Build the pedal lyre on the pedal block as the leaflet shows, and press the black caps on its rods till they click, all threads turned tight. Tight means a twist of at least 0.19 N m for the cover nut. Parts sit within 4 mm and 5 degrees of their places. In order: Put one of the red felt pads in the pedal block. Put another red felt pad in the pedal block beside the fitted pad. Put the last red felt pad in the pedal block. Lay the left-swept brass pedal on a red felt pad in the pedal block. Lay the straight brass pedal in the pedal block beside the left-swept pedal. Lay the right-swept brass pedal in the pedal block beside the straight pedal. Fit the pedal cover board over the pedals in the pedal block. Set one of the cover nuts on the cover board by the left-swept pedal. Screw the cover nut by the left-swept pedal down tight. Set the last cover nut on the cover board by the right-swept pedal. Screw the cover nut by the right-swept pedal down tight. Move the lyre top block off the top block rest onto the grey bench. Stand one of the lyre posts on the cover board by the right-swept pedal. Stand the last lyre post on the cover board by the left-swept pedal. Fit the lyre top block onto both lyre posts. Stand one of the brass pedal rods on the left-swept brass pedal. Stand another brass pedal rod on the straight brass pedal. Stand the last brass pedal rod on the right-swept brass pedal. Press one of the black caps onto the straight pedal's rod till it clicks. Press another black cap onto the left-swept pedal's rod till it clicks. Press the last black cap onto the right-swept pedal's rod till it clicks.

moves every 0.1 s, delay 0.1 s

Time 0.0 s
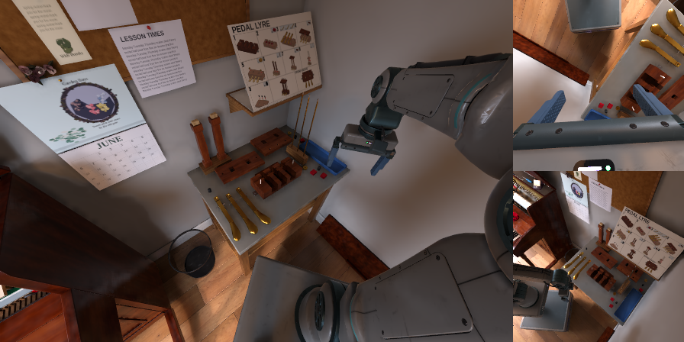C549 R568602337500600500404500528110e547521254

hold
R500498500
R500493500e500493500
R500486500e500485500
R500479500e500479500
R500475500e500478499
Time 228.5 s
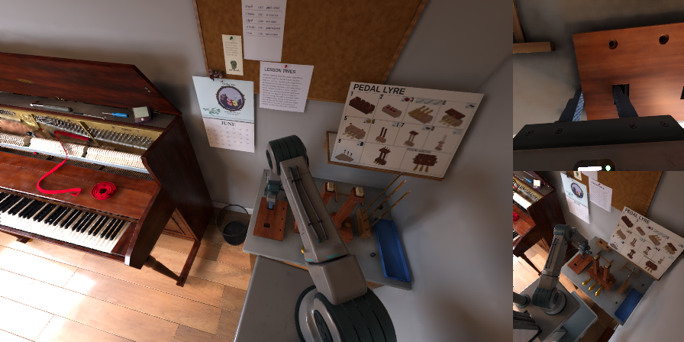C549 R520729382500600500478500402047e521592340

hold
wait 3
R500492499
R500484499
R501473498500505502500
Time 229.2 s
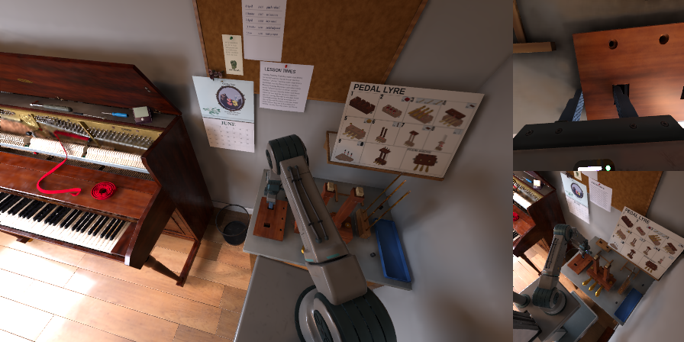C549 R520727382500600501478501402047e521592340

R504465494500513503500e505470491
R506460491499522505500
R507460487499528506500
R508461485499532507500
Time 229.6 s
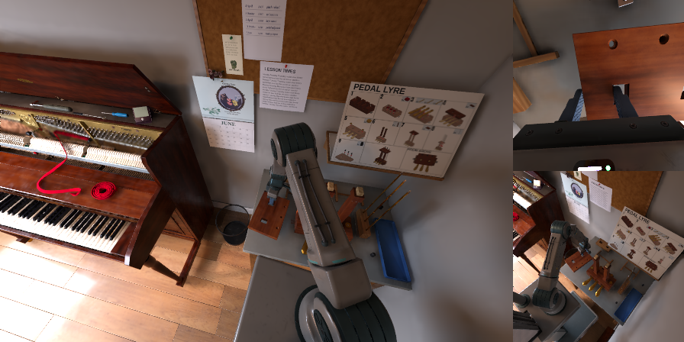C549 R522713379495600502457500410047e523579336

R508462484498533508500
R507462484497534509500
R507462483496533509500
R507463482495533509500e511468479
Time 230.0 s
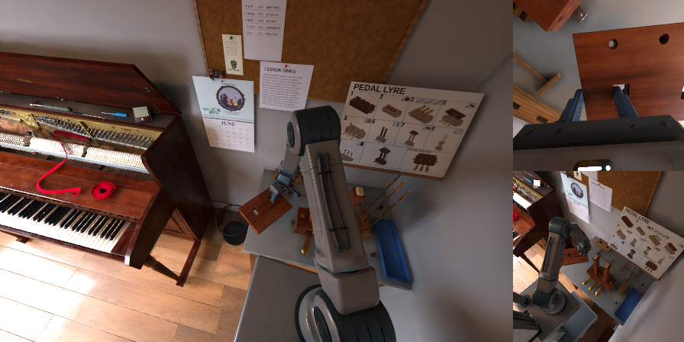C549 R525698373486599506420492441047e531564329

R507463482495533509500
R507463482495533509500
R507462480494532509500
R506461479493532509500
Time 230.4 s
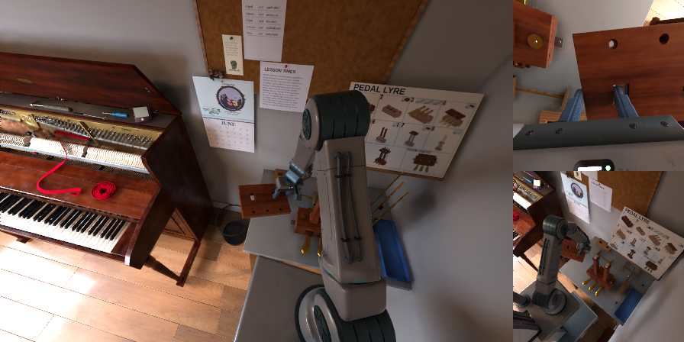C549 R529681365476597509403477491047e536548317

R505460478493532509500
R504460477492532509500
R505460476492531509500
R504460476492531508500
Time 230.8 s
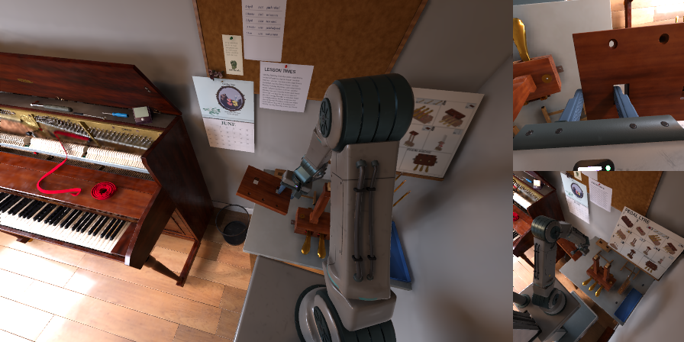C549 R531667357471595511411469532047e537539306

R504460475492530508500
R503460475492530507500
R504460475491530507500
R504461475491531507500
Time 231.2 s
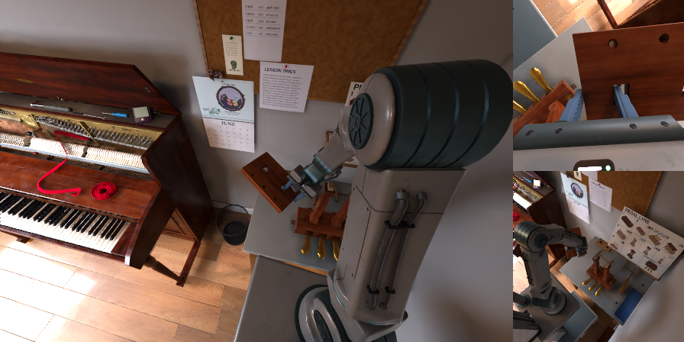C549 R532651347468594514437468571047e539528288

R505462476491531506500
R506464478490532505500
R506466482490532505500
R508471486490533504500
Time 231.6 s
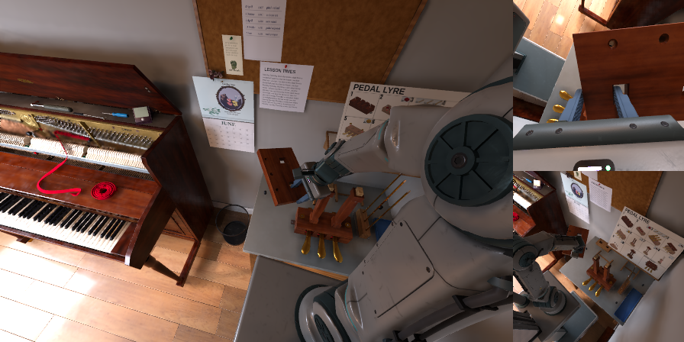C549 R535635336468594515483479596047e546521262

R509475489490533503500
R511479494490533501500
R512483499490532500500
R513488503490532500500
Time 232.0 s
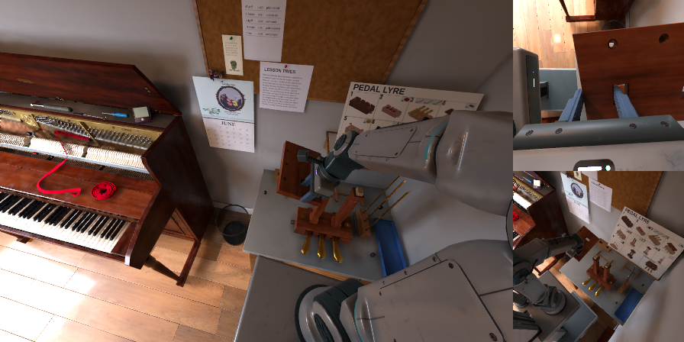C549 R539627333473595513530495595047e550521253

R514492506490533499500
R516496510491533498500
R517498512492533497500
R517501514492533497500
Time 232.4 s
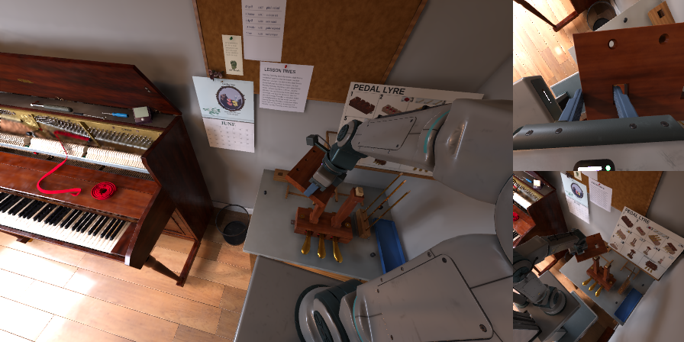C549 R545625336479597510567507574047e549521255

R518502516493533496500
R519505518493532495500
R519506519493532495500
R519509520494533494500
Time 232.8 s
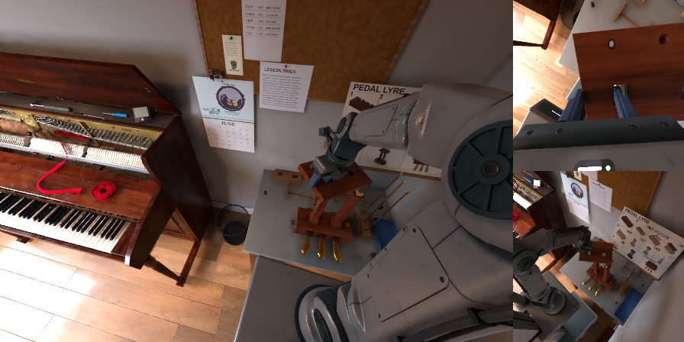C549 R552627342488599505593510534047e547522264

R519510521495532493500e487507531
R517510519496527493500
R514510516497522494500
R510509511498516496500
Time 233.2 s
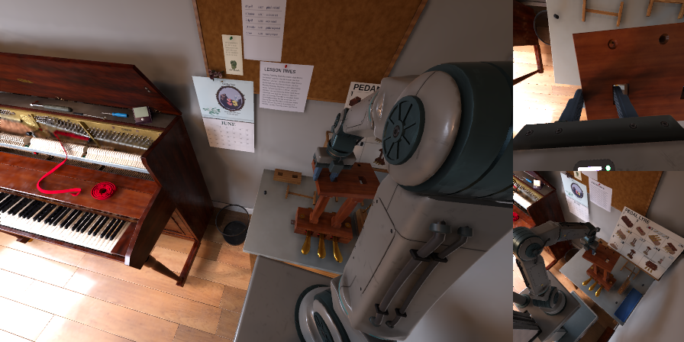C549 R559631350497600500600503492047e542524277

R507507507499510497500e489506515
R504503504500505497500
hold
R501499499500500497500
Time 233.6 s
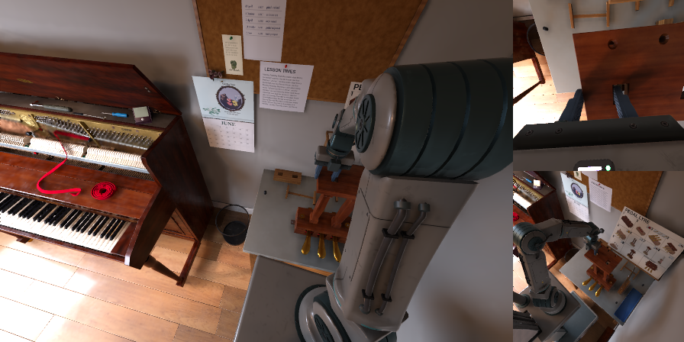C549 R562634353499600499598501478047e539527284

hold
hold
R500499500
R500501500
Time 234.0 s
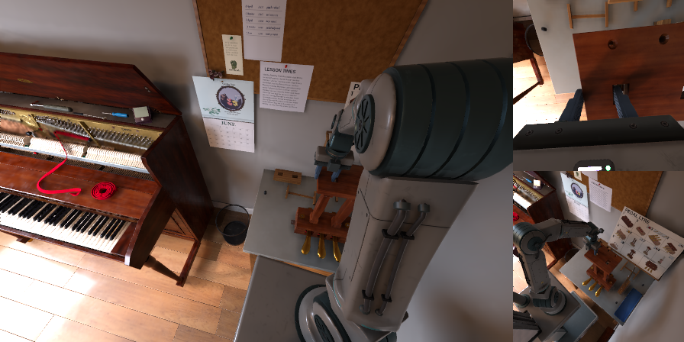C549 R562634353500600499598499479047e538527284

R500503499
R499504499500500499500
R500504499
R500504500
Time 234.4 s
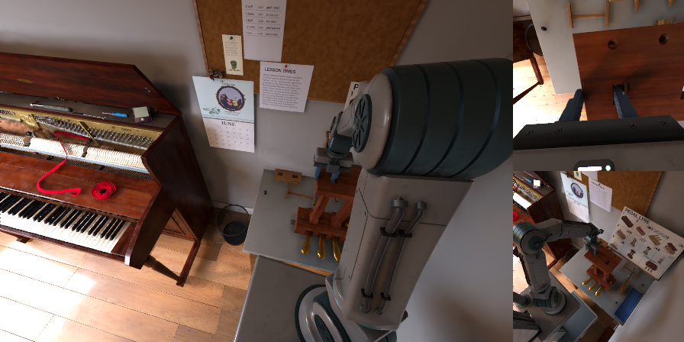C549 R561636353500600500598500479047e538527284

R500504500
R500504500
R501504499
R501504499
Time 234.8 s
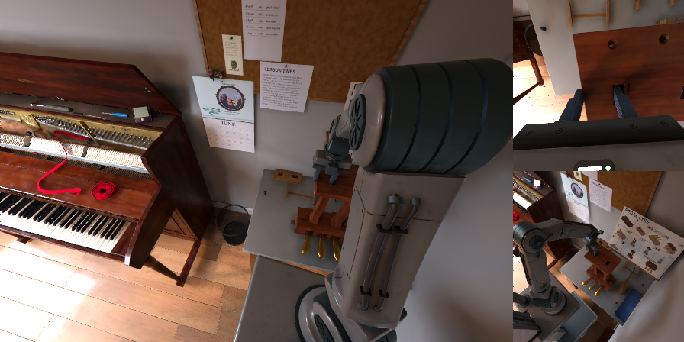C549 R561638353500600500598500479047e538528286

R501504499
R500505500
R501504500
R500504500
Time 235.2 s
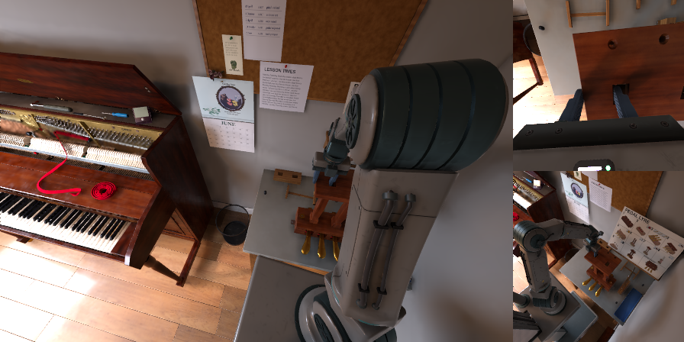C549 R561641353500600499598500479047e537528287

R500503500
R500499500500500499500
hold
hold
